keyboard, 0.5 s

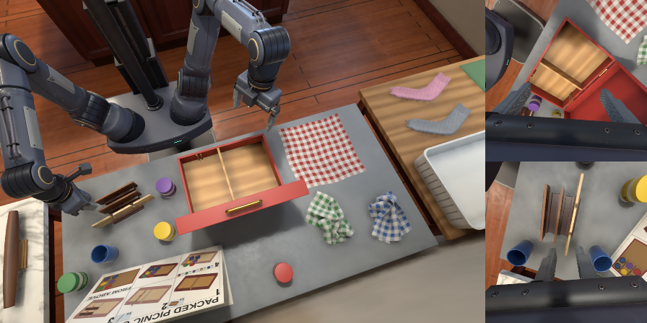R -482 730 166, 0 100 0, 72 0 -69, 30. L 19 602 391, -13 99 -11, 75 3 -66, 110. Base. Camera 1730, -2 93 38, 100 2 0

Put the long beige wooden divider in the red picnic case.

R> d29 f48 w5 e13 L> d56 f15 w15 k2 e14 j1
